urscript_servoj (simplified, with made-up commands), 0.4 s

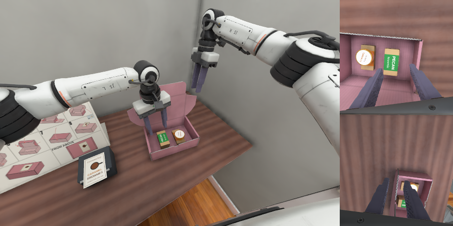R joints 102 25 -92 44 -79 101 -77, 605 -256 246, -5 10 -99, -99 -12 4, 34. L joints 91 6 -90 76 -88 87 -90, 483 -39 138, 1 -6 -100, -34 94 -6, 62. Torso joints 363. Base. Head -13 43. Camera 151 -19 538, 71 -16 -68, -22 -97 0
right: servoj([1.7821, 0.4436, -1.6020, 0.7629, -1.3707, 1.7664, -1.3422])
right: rq_move(188)
left: servoj([1.5918, 0.1002, -1.5733, 1.3244, -1.5359, 1.5173, -1.5695])
left: rq_move(132)
set_torso([0.363])
set_base([0.000, 0.000, 0.0000])
set_head([-0.2256, 0.7512])

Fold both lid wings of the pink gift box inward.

left: servoj([1.6456, 0.4001, -1.4791, 1.5454, -1.4178, 1.4838, -1.0326])
left: rq_move(144)
set_base([0.000, 0.000, 0.0005])
